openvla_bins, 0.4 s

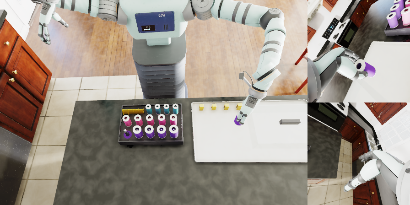R -369 -264 845, 10 47 88, -58 75 -34, 81, tips 13 -10 103, 18 89 104, 3 90 105. L 366 54 920, 9 47 88, 47 -80 38, 33, tips 13 -17 104, 18 -62 105, 4 -63 105. Base. Camera 1046, -10 -47 -88

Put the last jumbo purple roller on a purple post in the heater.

128 128 128 128 128 128 255 128 128 128 128 128 128 128 128 128 54 132 131 128 128 128 58 128 128 128 128 128 128 128 128 128 128 128 128
